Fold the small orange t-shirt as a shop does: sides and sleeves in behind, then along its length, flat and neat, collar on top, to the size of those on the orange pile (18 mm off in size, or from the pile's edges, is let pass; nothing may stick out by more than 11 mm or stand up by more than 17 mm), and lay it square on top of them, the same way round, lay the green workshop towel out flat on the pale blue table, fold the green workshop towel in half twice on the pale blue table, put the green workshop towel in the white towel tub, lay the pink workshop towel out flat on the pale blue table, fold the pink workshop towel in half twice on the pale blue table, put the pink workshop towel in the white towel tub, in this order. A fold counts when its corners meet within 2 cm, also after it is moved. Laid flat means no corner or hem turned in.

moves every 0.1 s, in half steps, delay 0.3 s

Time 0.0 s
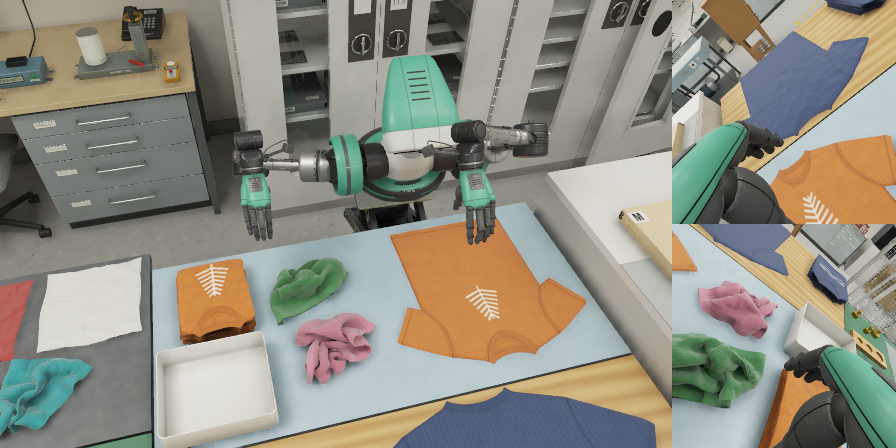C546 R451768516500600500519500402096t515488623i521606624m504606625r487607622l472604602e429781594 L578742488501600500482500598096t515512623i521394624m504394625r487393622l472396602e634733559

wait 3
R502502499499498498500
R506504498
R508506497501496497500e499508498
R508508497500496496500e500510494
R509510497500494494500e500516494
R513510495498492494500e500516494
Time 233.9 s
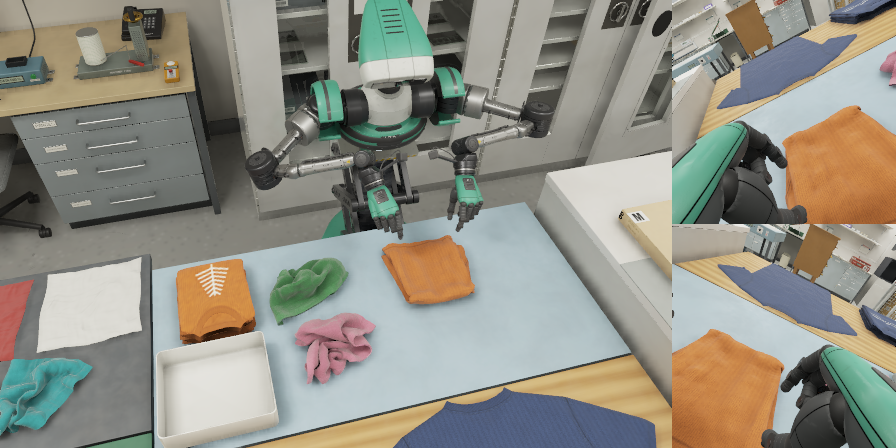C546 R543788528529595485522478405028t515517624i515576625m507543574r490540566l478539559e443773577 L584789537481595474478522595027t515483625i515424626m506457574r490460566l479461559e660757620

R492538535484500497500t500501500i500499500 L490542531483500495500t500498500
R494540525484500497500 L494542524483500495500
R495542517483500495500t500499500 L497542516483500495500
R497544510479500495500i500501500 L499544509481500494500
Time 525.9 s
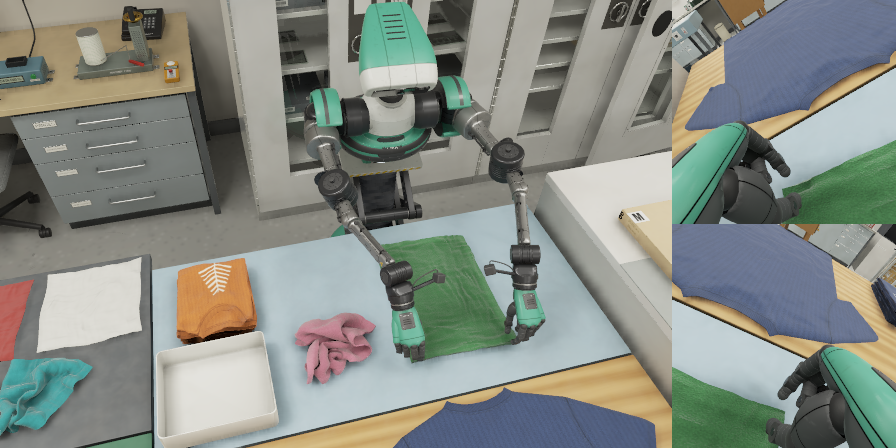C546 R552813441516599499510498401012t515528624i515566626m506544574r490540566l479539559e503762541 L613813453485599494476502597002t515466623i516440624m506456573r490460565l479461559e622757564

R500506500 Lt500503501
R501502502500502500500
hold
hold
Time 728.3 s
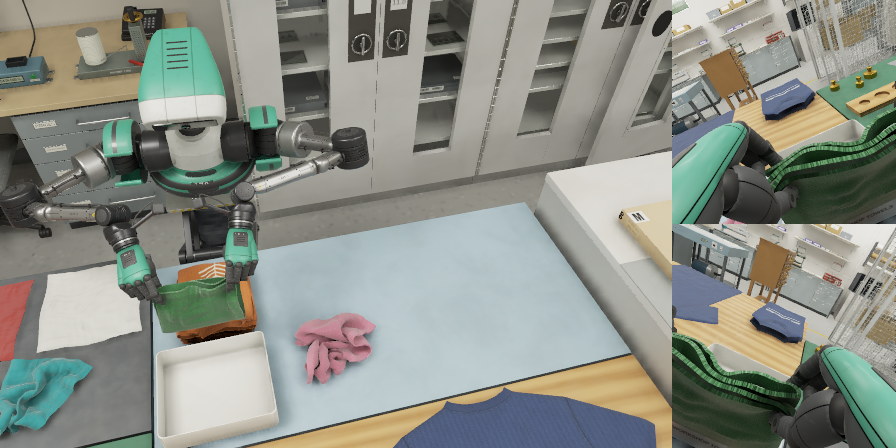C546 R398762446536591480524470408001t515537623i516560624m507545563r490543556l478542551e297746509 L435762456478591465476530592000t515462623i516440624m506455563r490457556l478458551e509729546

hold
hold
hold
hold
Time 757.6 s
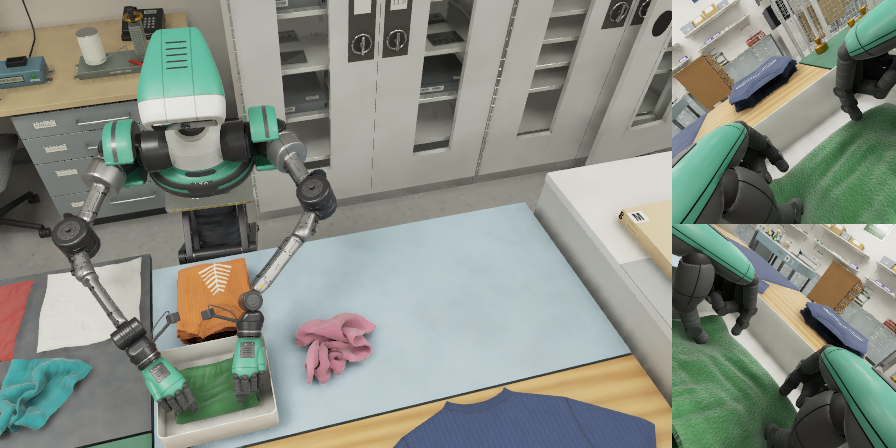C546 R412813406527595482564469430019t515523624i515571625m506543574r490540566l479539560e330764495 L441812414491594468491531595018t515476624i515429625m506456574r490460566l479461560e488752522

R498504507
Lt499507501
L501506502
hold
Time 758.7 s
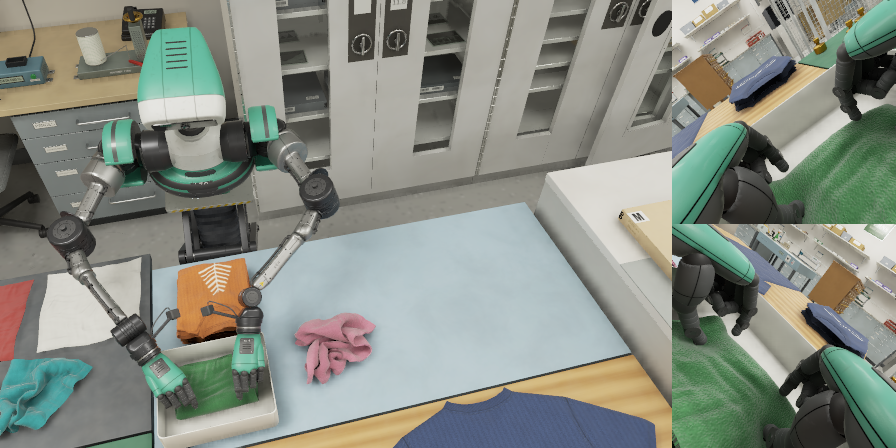C546 R411812409527595482564469430020t515522625i515571625m506543574r490540566l479539560e327764496 L440812416491594468491531595020t515478624i515429625m506456574r490460566l479461560e489752523

R496506508 L499506509
R498504507 L500506511
R498504507 L500506511
R498504507 L500506511t500506501
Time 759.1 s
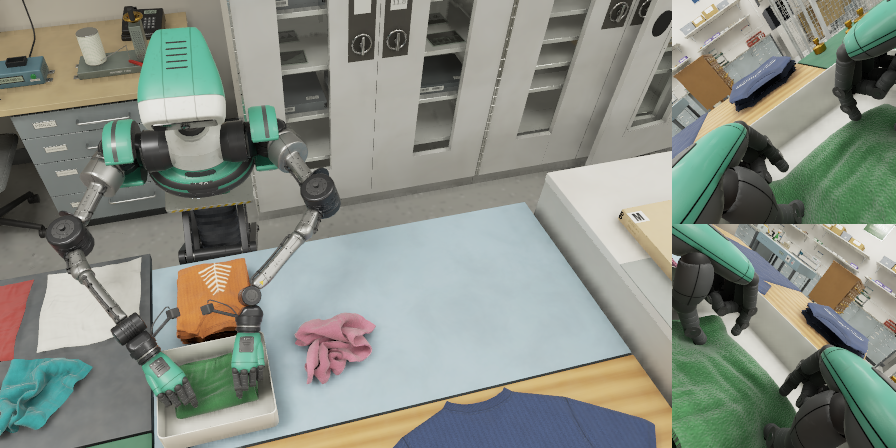C546 R411813410527595482564469430019t515523624i515571625m506543574r490540566l479539560e326764496 L440812417491594468491531595019t515477625i515429625m506456574r490460566l479461560e490752523

R496506508 L497506510e503494501
R496506508 L497506510
R496506508t500495501 L499506509t500507500
R498504507 L499508509
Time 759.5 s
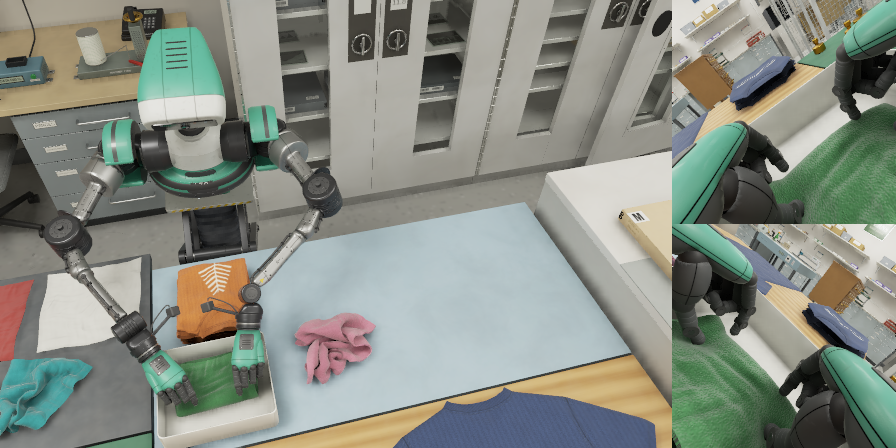C546 R411813411527595482564469430019t515523624i515571625m506543574r490540566l479539560e325763496 L440812419491594468491531595019t515477625i515429625m506456574r490460566l479461560e491752524

hold
R500506504 L500506504501502502500
hold
R498506501 Lt499507501
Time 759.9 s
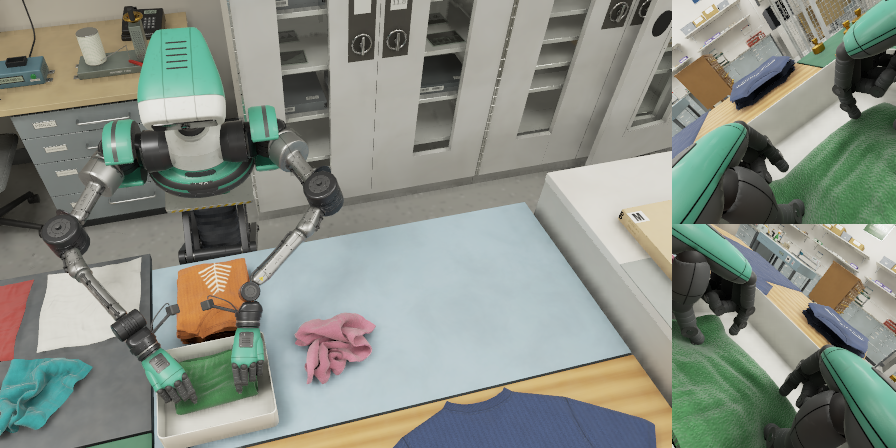C546 R411812412527595482564469430020t515522625i515571625m506543574r490540566l479539560e323763497 L439812420491594468491531595019t515477624i515429625m506456574r490460566l479461560e492751525

hold
hold
hold
hold
hold
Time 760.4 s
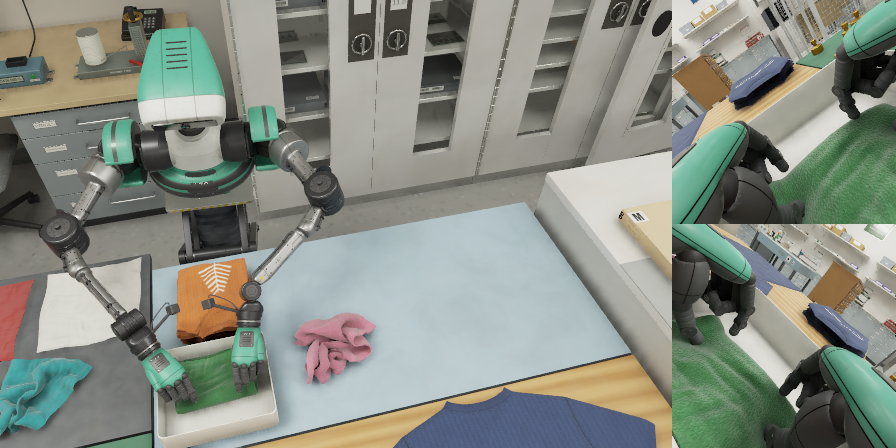C546 R411813412527595483564469430020t515523625i515571625m506543574r490540566l479539560e323763497 L439812421490594468492531595020t515478625i515429625m506456574r490460566l479461560e492751525

Lt499506501
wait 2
R498498501501502502500 L501500502501500497500
R498490501 L499492503
R500476500 L498478501t498505500
R500464500t499497500 L500464500500498500500
R501452497500500500500t499499500 L501452497
R500446496t500503499 L501446497t501497500
R502446493 L500446496t501495500e501470504
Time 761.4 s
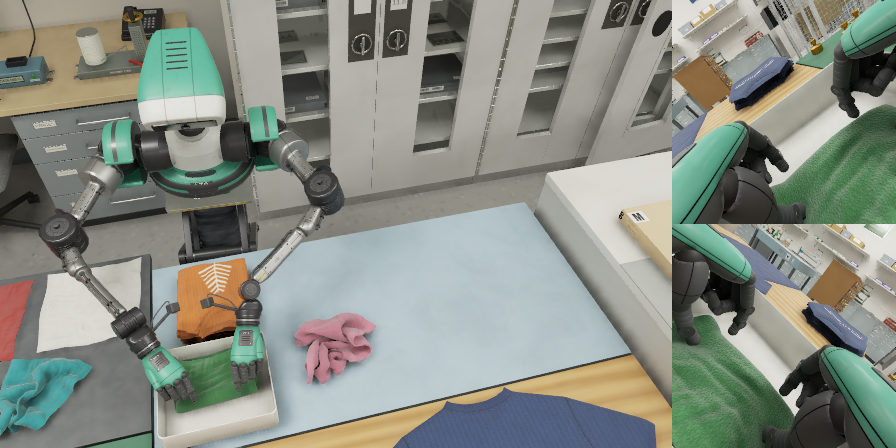C546 R410810412526595483564470429023t515519625i515571625m506543574r490540566l479539560e323761497 L439809421491595469492530595023t514481625i515429625m506456574r490460566l479461560e493749525

R504448492t500502500i500501500 L502448495t501497500i500499500e498470501
R502456495507500502500 L502456495507500502500
R503460497513500506500t500498500i500503500 L504462499514498503500t501501499i500498500
R504466499518502508500 L507466502522498507500t501502499i500497500
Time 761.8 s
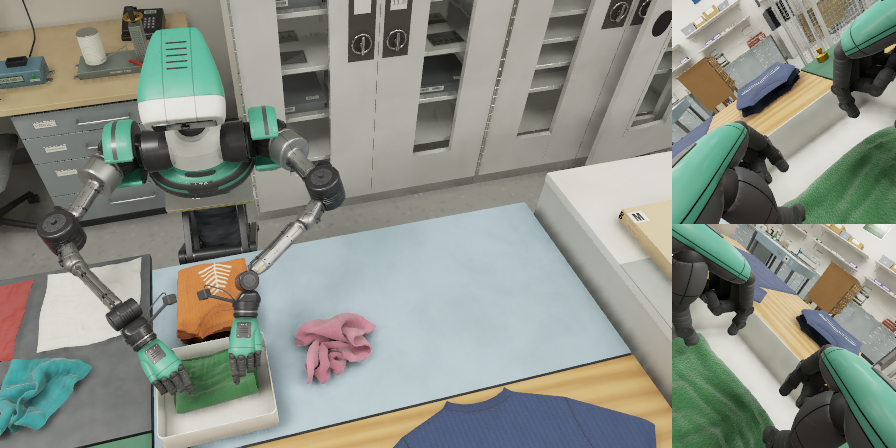C546 R411799411526595483564470429021t515521624i515571625m506543574r490540566l479539560e323757496 L439799420491595469491530595021t514479625i515429625m506456574r490460566l479461560e493744526

R506466500521502509500i500501500 L513468506526498507500i500498500
R507470502523502511500t500497500i500503500 L519470512529498509500t500504500i500497500
R508470504523502511500t500498500i500502500 L525474516529498509500t500503500
R509474507523502511500t500495500i500505500 L529476521529498509500t500504500i500496500
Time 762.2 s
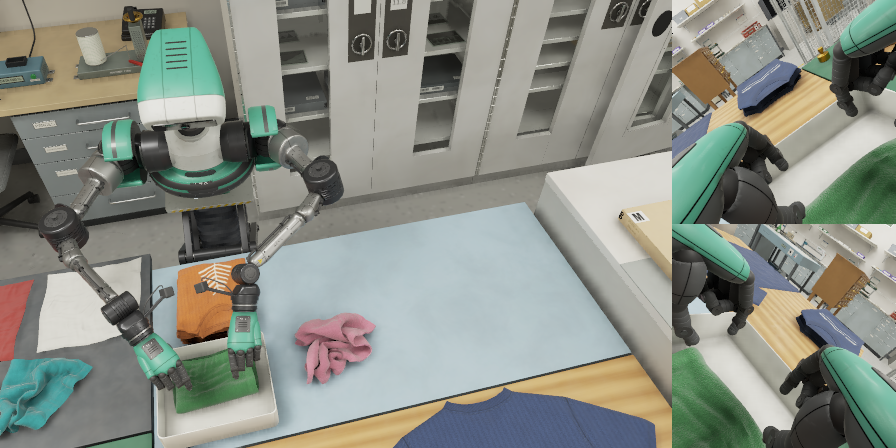C546 R411792411522597491564479426024t515520624i515574626m506543575r490540566l479539560e329753494 L440792420489597479489520597023t515480624i515426625m506456574r490460566l479461560e491740525

R509476507523502511500t500498500i500501500 L532480524529498509500t500502500i500498500
R508482510521502509500t500495500i500504500 L533484526526498507500t500504500i500496500
R508486510519502510500t500498500i500501500 L533488526524498506500t500502500i500498500e504490505
R505490509515502507500t500497500i500504500 L528494524519498506500t500503500i500497500
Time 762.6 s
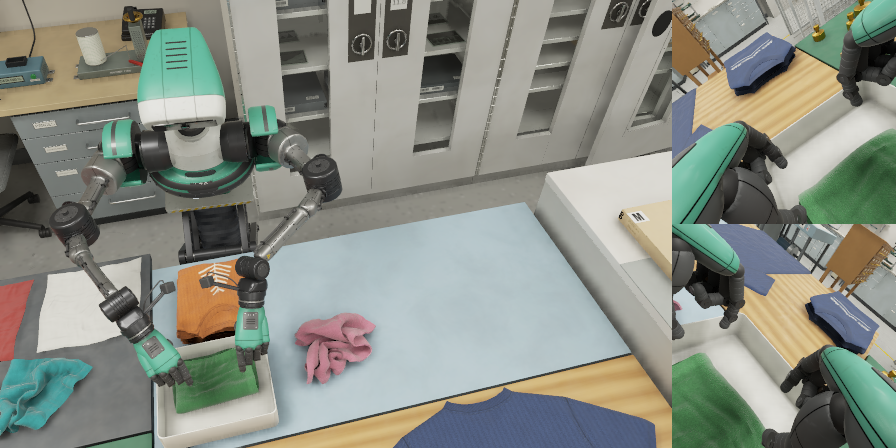C546 R412786412515599507564496423029t515516624i515578626m506543575r490540566l479539560e339748493 L445787424483599498487500599029t515484624i515423625m506456574r490460566l479461560e491738525

R505492507511500507500 L520496518514500503500i500498500
R501498504i500502500 L510502511510500503500
R501500502503500501500
R500500500
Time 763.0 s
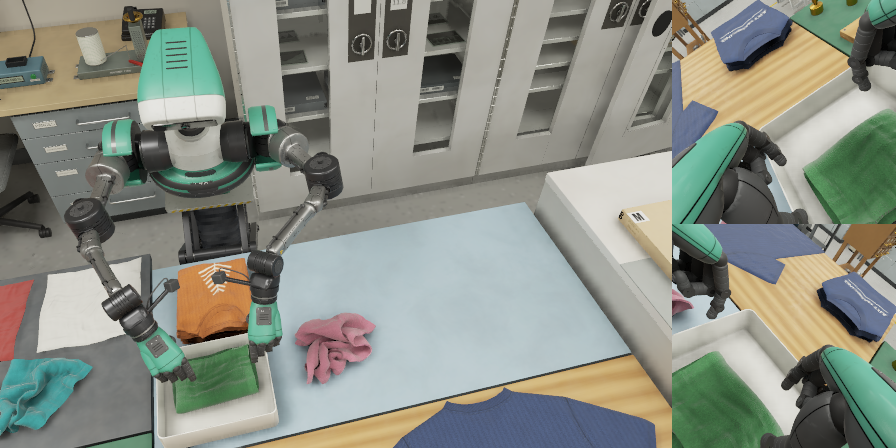C546 R413784414510598519563509423034t515513624i515581626m506543575r490540566l479539560e349745493 L451785430479597513486484598034t515487624i515420625m506456574r490460566l479461560e492737526

L500498500
hold
hold
hold
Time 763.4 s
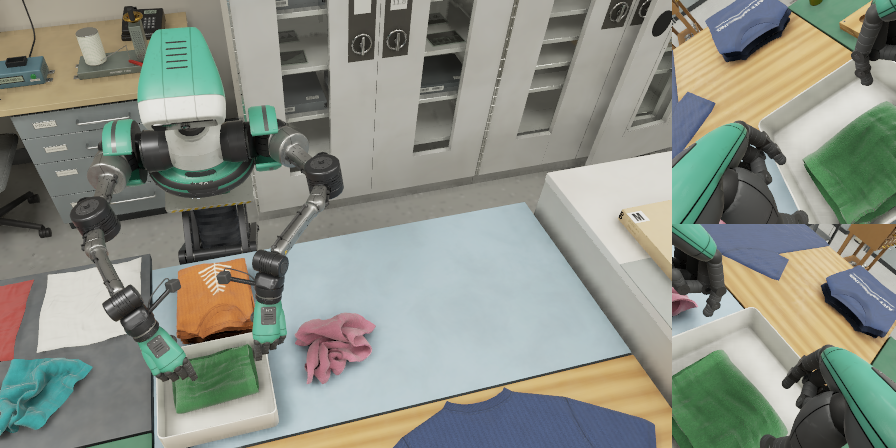C546 R414784414509597521563511423035t514512624i515582626m506543575r490540566l479539560e350744493 L452785430478596516487481597035t515488624i515419625m506456574r490460566l479461560e492737526

hold
L500500500
L500502500
hold
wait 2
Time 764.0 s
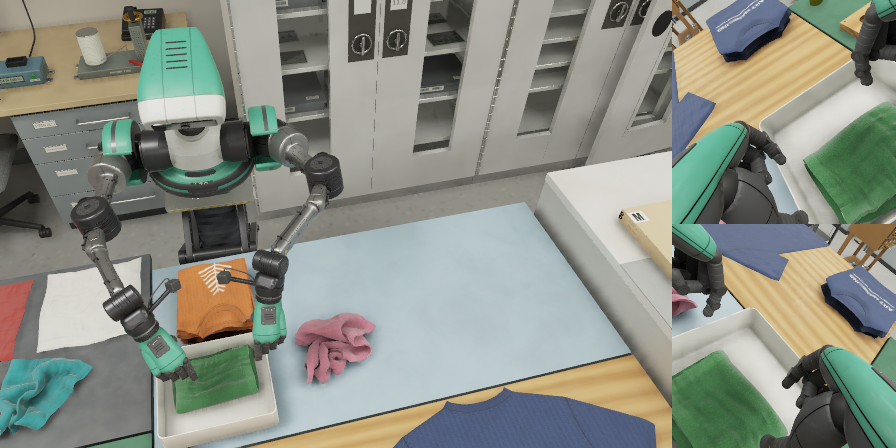C546 R414784414509597521563511423035t514512624i515582626m506543575r490540566l479539560e350744493 L452785430478596516486481597035t515488624i515419625m506456574r490460566l479461560e492737526

R494494507497502499500 L498492505497500499500
R487486516497506497500 L498482511493500498500t500499500
R476478526493510494500e409492497 L496472518491500499500t500494500i500505500m500500499r500500499l500500499
R470472534493512492500e396488508 L492466524489500500500t500497500i500502500m499500500r501500500
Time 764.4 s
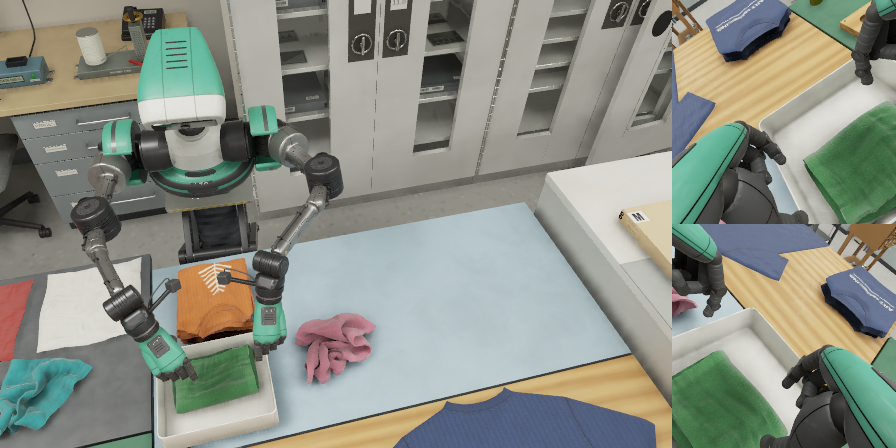C546 R414784414509597521563511423035t514512624i515582626m506543575r490540566l479539560e349744493 L452785430478596516487481597035t515488624i515419625m506456574r490460566l479461560e493737526

R462470542492514490500 L491462529487500499500t500497500i500502500m499500500r501500500
R461470544494516489500 L490462531484500497500t500493499i500506499m500500498r500500499l501500499
R458472548491516488500 L489468534484500497500t500500501i500501500m501500500r499500500l500500501
R458478548491516488500 L488478536485500499500t500496500i500505500m501500500r499500499l500500499
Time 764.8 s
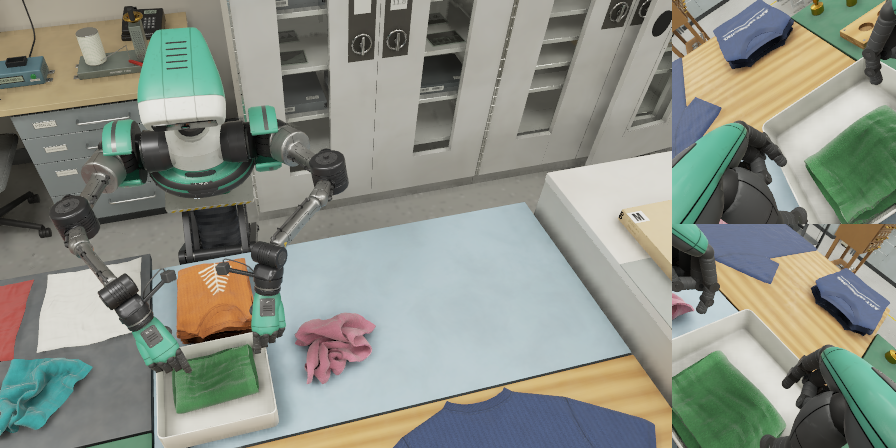C546 R409780419514598515557505418035t514512624i515582626m506543575r490540566l479539560e329743494 L451780434479597509486488598030t515484624i515421625m506456574r491460566l478461559e498735531

R455484546494512489500 L488488536487500500500t500502500i500499500m500500502r500500501l500500501e526488531
R455488544497508491500 L488496536492500501500t500496500i500504500m499500500r500499500l501500500e523494528
R455488544497506491500 L488500536494500502500t500501500i500499500m500500501r500500501l500500501e519496523
R452490543497506491500 L488500536496500501500
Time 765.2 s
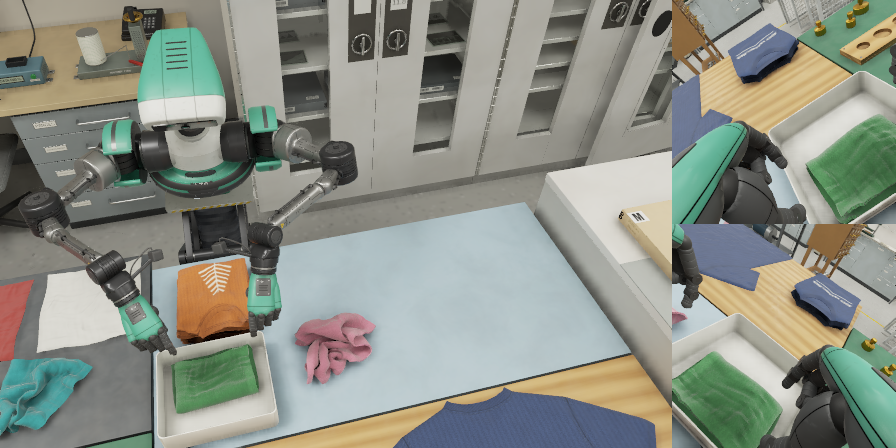C546 R401775428524597507547495412035t514512624i515582626m506543575r490540566l479539560e311742500 L449774440480598498486499599024t515481624i515426625m507457573r490460565l478461559e504732538

R452492543497506492500 L486500537496500501500t500501500i499500500
R449492542499506492500 L484498538496502501500t500499500i500502500
R449494542498506490500 L485500540496502501500t500496500i500504500m500500499r500500499l501500499
R449494542497506491500e445502554 L485500540494500502500t500498500i500502500m499500500r500499500l501500500
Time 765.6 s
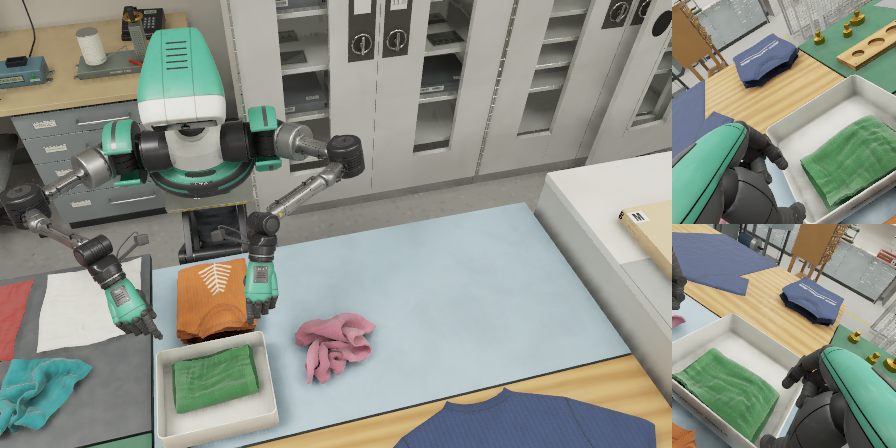C546 R392772437530595503542489410035t514512624i515582626m506543575r490540566l479539560e298744509 L447774447480598494486504599025t515481624i515425625m506457574r490460566l478461560e508732542

R448496543497506491500 L483500540494500502500t500497500i500503500r500500499
R448494543497504491500 L482500543496500501500t500501500i500500501r500500501
R449498540497504492500 L483500540496500501500t500501500i500499500
R455498534498504494500 L485500535496500501500t500501500i500500499
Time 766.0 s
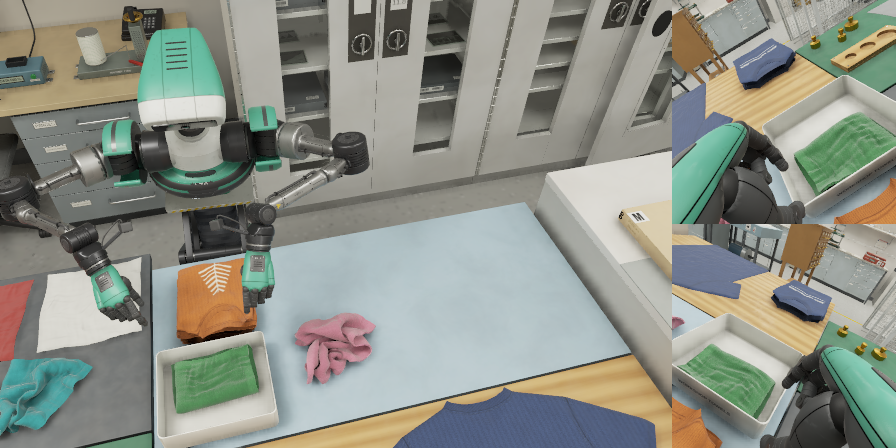C546 R382771445536593499537485409035t514512624i515582626m506543575r490540566l479539560e286745520 L444774455479597490486507599021t515478624i515428625m506457574r490459566l479461559e511733547

R465500526500504494500 L487500528i500501499m501500500
R475500518 L491500521
R484500510499502498500 L495500510
hold
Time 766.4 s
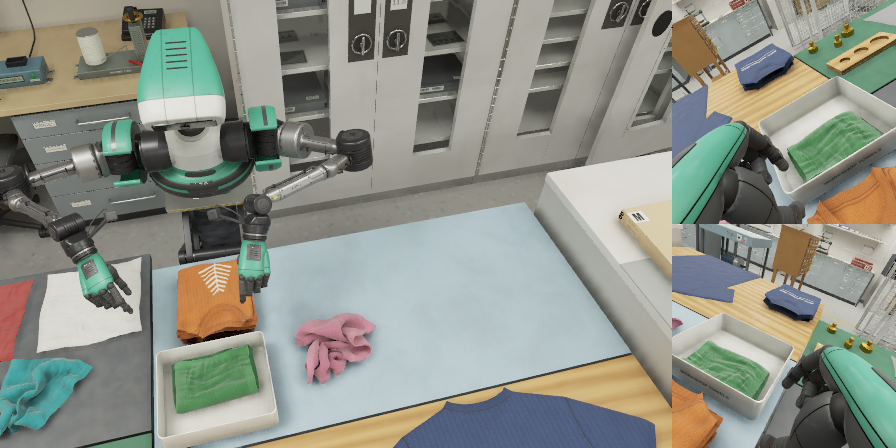C546 R372770452541591496533481408035t514512624i515582626m506543575r490540566l479539560e278747531 L440774462478597487486510599021t515479624i515428625m506457574r490460567l479461560e513733550

R500500500500500500500
hold
L499500503498500501500
hold
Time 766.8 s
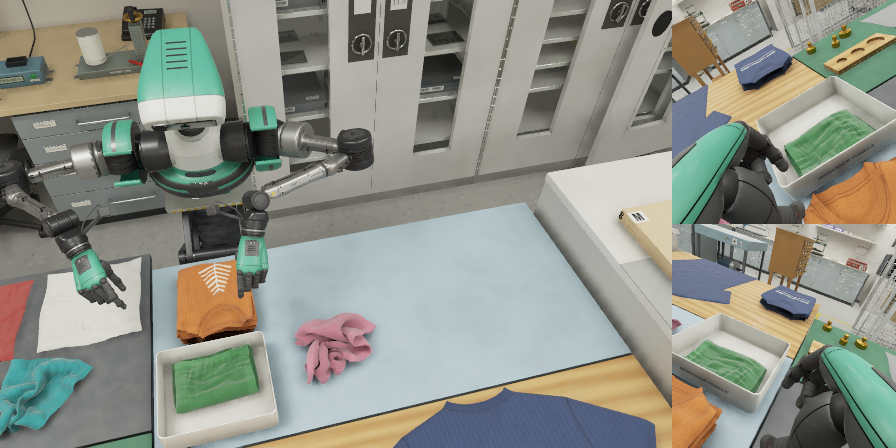C546 R370770454543590495532480407035t514512624i515582626m506543575r490540566l479539560e277747533 L440774464478597487486510599021t515479624i515428625m507457574r490460567l479461560e514733550

hold
L502498499
B500502500
B499508500
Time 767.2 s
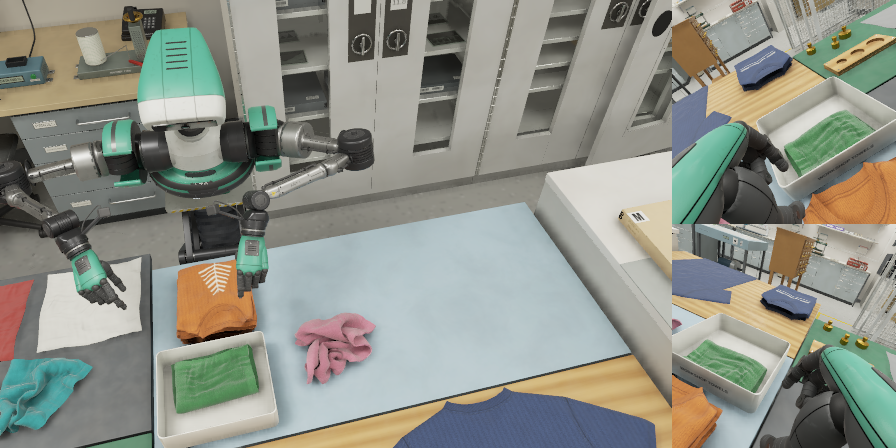C546 R370771454543590495532480408035t514512624i515582626m506543575r490540566l479539560e277747533 L439774465477596486486511598021t515479624i515428625m507457574r490460567l479461560e514734551

L500500500 B498517500
B497526500
B496535500
B495543500
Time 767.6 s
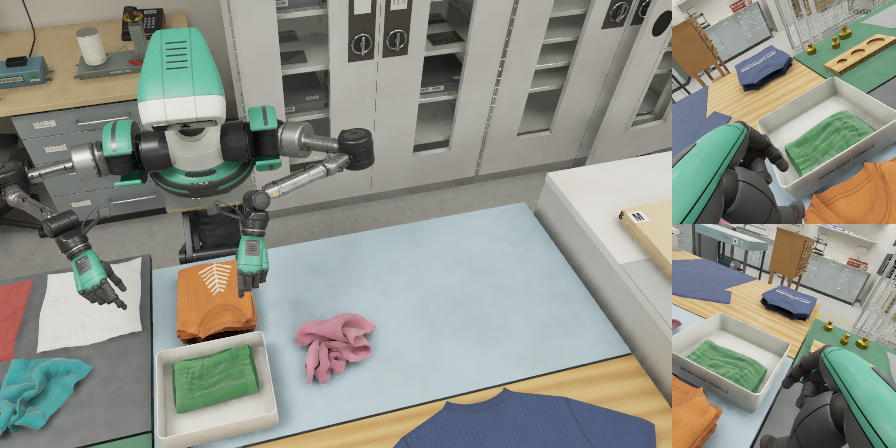C546 R371771454543590495532480407035t514512624i515582626m506543575r490540566l479539560e280747534 L441774465478596486486511598021t515479624i515428625m507457574r490460567l479461560e517734551

B495551499
B494556499
B494560500
B493563500
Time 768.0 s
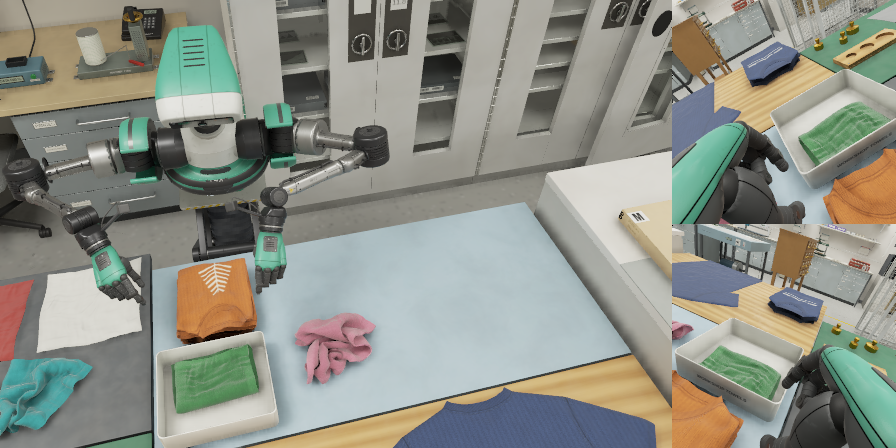C546 R385771459543590495532480408035t514512624i515582626m506543575r490540566l479539560e295747539 L455774469477596486486511598021t515479624i515428625m507457574r490460567l479461560e532734556

R501498502 L501498502 B493566500
B492566499
B493565500
B493563500
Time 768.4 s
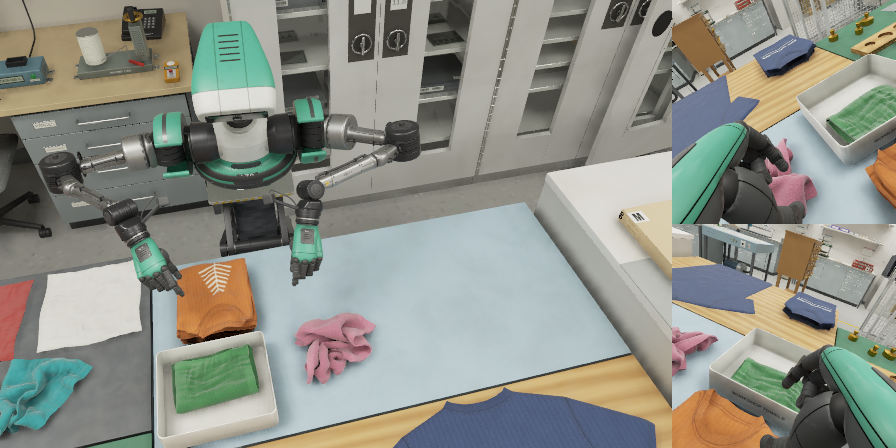C546 R409771465543590495532480407035t514512624i515582626m506543575r490540566l479539560e319747546 L479774476477596486486511598021t515479624i515428625m507457574r490460567l479461560e556734563

B494559500
B494554500
B495548500
B495541500
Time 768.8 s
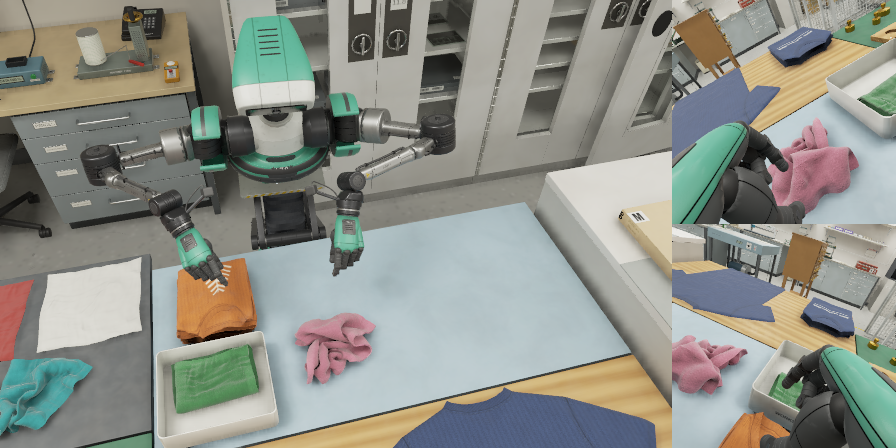C546 R434770473543590495532480407035t514512624i515582626m506543575r490540566l479539560e344747553 L504774483477596486486511598021t515479624i515428625m507457574r490460567l479461560e581734570

B496532499
B497524500
B499515500
hold
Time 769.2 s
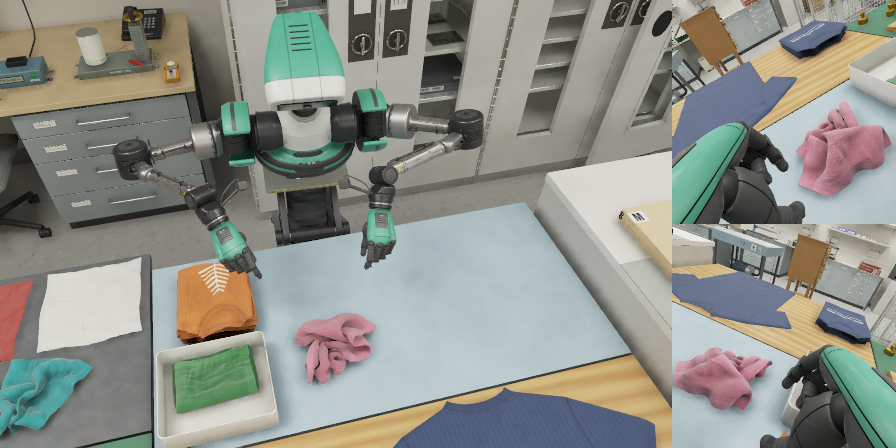C546 R452770478542590495532480407035t514512624i515582626m506543575r490540566l479539560e360747558 L522774489477596486486511598021t515479624i515428625m507457574r490460567l479461560e597734575

hold
hold
hold
hold
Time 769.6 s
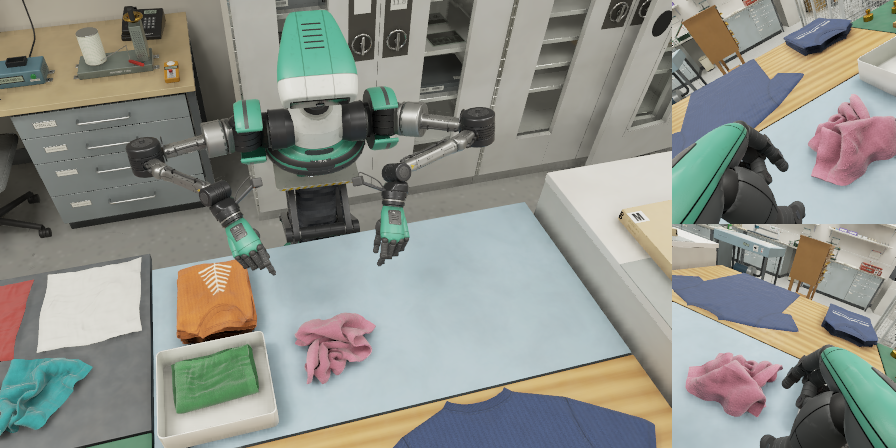C546 R457770480542590495532480407035t514512624i515582626m506543575r490540566l479539560e364747559 L527774490477596486486511598021t515479624i515428625m507457574r490460567l479461560e601734576

hold
hold
hold
R499502496i500499500 L498504494500504500500
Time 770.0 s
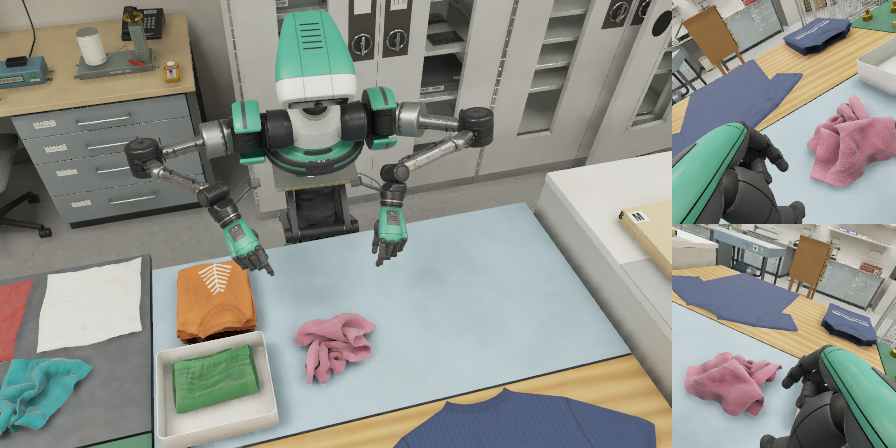C546 R457770480543590495532480407035t514512624i515582626m506543575r490540566l479539560e364747559 L526774490477596486486511598021t515479624i515428625m507457574r490460567l479461560e601734576

R502504493501498502500t501501500i500498500 L498510488499510498500t500499500
R504508488501496504500t501505500i500496500m500500499r500500499l500500499 L497520480499516498500t500496500i500502500r500500499l500500499
R505510485502494506500t500502500i500498500m500501500l501500500 L497526475500522496500t500499500i500500501l499500500
R506516481503494508500t500503500i500497500m500500499 L495530470500526496500t500497500i500502500l500500499
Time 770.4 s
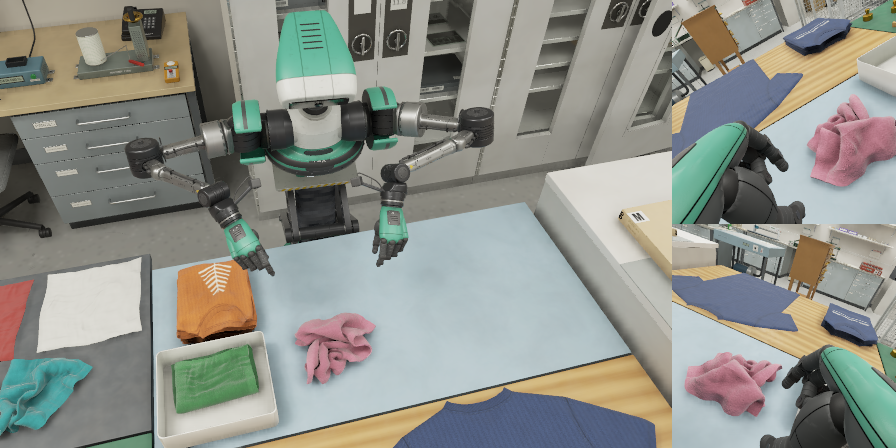C546 R456771479543590495532480407035t515512624i515581626m506543575r490540566l479539560e364747558 L526775489477596487488511599021t515479624i515428625m507457574r490460567l479461560e600734575

R508518480503492508500t500507499i500492499m500500498r500500498l500500498 L495534468499528496500t500501500i500499500l501500500
R507522478503492508500t500501500i500498500m500499500r500500501l499500500 L495538468499528496500i499500500l501500500
R505522479502492506500t500505499i500494499m500500499r500500499l500500499 L495540470499528496500i500499500
R507524478502492506500t500499500i500501500m500500501r500500501l501500501 L493540470499528496500
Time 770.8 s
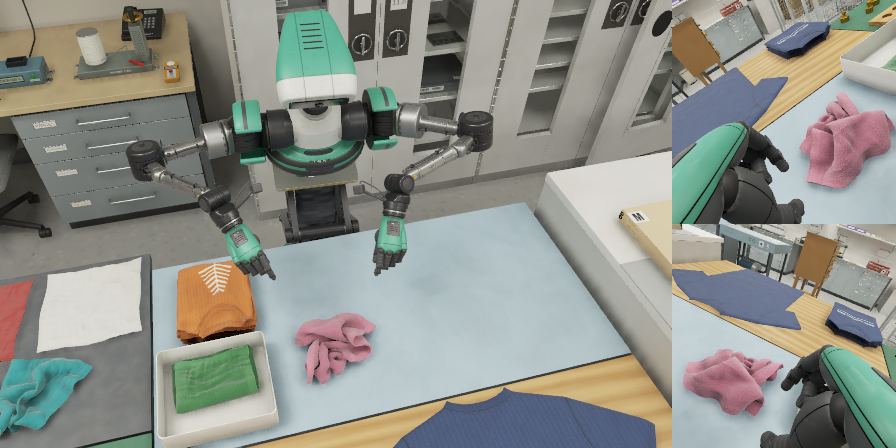C546 R457773476539592498537483409030t515516624i515577626m506544574r490540566l479539560e367747554 L525780484478597491504511599018t515476624i515430625m507457574r490460566l479461559e599737572

R507524478503492508500t500501500i500500501 L492542473499530496500t500499500i500501500
R508526480503494508500t500502500i500498500 L492542473499530496500t500499500e485514478
R508528480503494508500t500501501i500498500 L493544475499528496500
R509530479502492506500t500503500i500496499 L494544477499526498500
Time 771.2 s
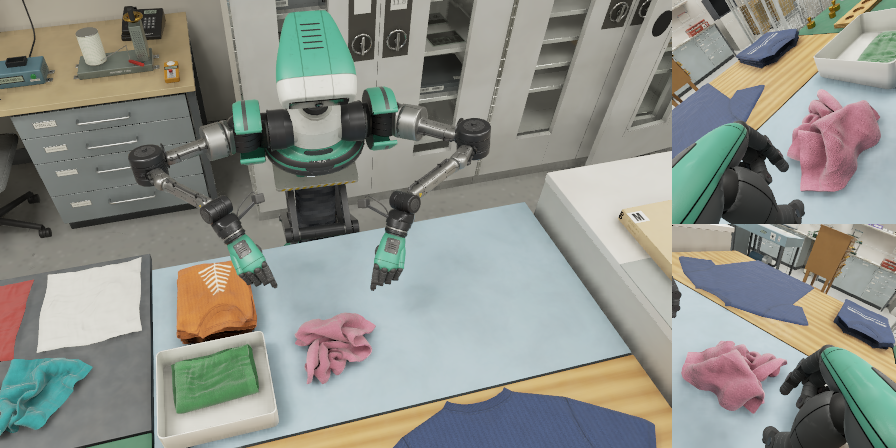C546 R459778472535594502543486411024t515520624i515573625m506543573r490540565l479539559e370748549 L524788478479598494524511597019t515477624i515429625m507457574r490460566l479461559e597741567

R512532481502492506500t500501500i500499500 L492548479497524499500
R515534482502492506500t500503500i500497500 L492550479496522500500i500501500
R520536484500492506500t500507499i500493499m500500498r500501498l500500498 L493550481494522500500
R522536485500492506500t500501500i500499500m500500501r500501500l500500501 L494548483494520500500
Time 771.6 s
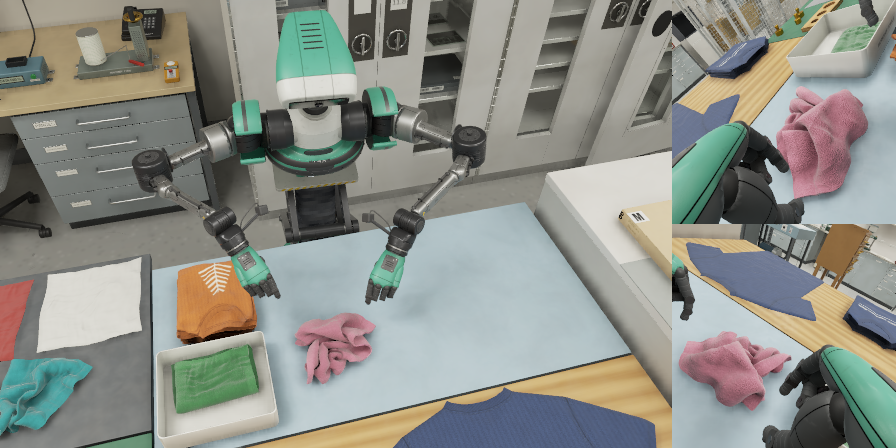C546 R460784468530595506548490413020t515522624i515571625m506543574r490540566l479539559e374749544 L522797473480598498542510590018t515476624i515429625m507457574r490460566l479461559e593745563

R520536486500492506500t500505499i500496499m500500499r500500499l500500499 L495544487494518502500
R516528490501494504500t500498501i500503501m500500502r500500501l500500501 L494536489496514501500
R512520493501496502500 L497526492498510501500
Rr500500501 L499512496
